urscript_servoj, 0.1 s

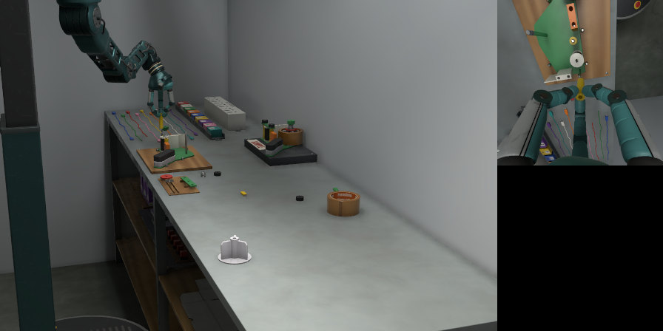R joints -61 49 55 -41 -108 -91, 396 432 956, 0 0 -100, -77 64 0, 9, tips 0 -11 152, 11 6 152, -12 7 152. Torso joints 720. Base. Camera -117 -2298 1526, 29 92 -27, 95 -30 0
servoj([-1.0680, 0.8568, 0.9592, -0.7199, -1.8781, -1.5876])
rq_move(240)
set_thumb([0.000, -0.011, 0.152])
set_index([0.011, 0.006, 0.152])
set_middle([-0.012, 0.007, 0.152])
set_torso([0.720])
set_base([0.000, 0.000, 0.0000])

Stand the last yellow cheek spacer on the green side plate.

servoj([-1.0693, 0.8478, 0.9709, -0.7231, -1.8767, -1.5858])
rq_move(255)
set_thumb([0.000, -0.002, 0.147])
set_index([-0.001, 0.001, 0.146])
set_middle([0.001, -0.002, 0.144])
